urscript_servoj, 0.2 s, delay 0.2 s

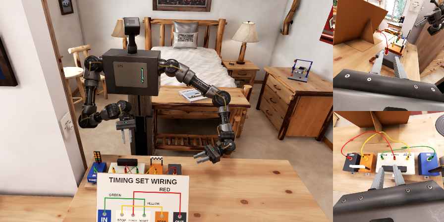R joints 29 6 -62 123 -11 -101 -121, 446 34 1042, 64 21 -74, 31 -95 0, 26. L joints 32 65 -82 63 24 68 -115, 469 446 962, 40 -90 -16, -91 -40 0, 30. Torso joints 882. Base. Camera 1357 321 1796, -86 -6 -51, -8 100 2
servoj([0.5060, 0.1122, -1.0897, 2.1422, -0.1899, -1.7625, -2.1151]) # right
rq_move(196) # right
servoj([0.5540, 1.1337, -1.4258, 1.1003, 0.4257, 1.1893, -2.0054]) # left
rq_move(186) # left
set_torso([0.882])
set_base([0.000, 0.000, 0.0000])

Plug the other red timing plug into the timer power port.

halt
